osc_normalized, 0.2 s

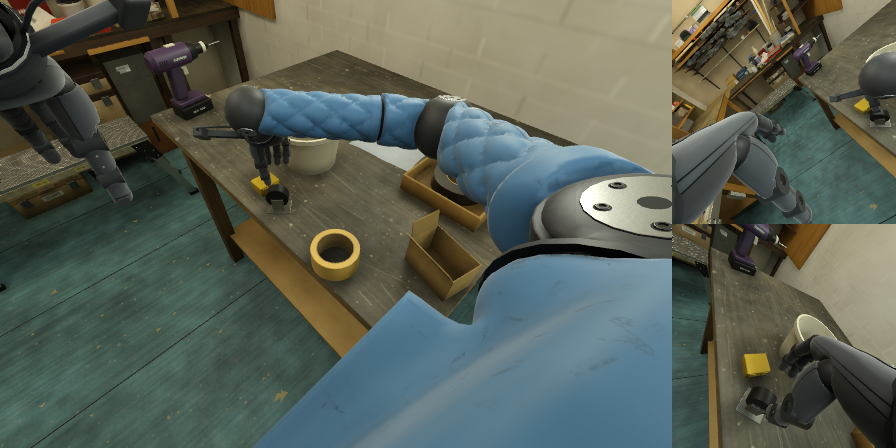R 591 -319 124, 0 0 -100, 71 -70 0, 52, tips 17 13 123, 27 81 125, 6 81 124, -16 81 121. L 466 -51 346, 0 0 -100, -100 0 0, 96, tips 17 13 122, 29 -106 123, 6 -107 125, -18 -107 121. Camera 98 -55 552, 48 -45 -75, -69 -73 0

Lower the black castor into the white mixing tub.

[0.000, -0.001, -0.032, 0.006, -0.004, 0.007, -0.07, 0.000, 0.000, 0.000, 0.000, 0.000, 0.000, 0.000, 0.000, 0.000, 0.000, 0.000, 0.000, 0.000, 0.000, 0.000, 0.000, 0.000, 0.000, -1.00, 0.000, 0.000, 0.000, 0.000, 0.000, 0.000, 0.000, 0.000, 0.000, 0.000, 0.000, 0.000]
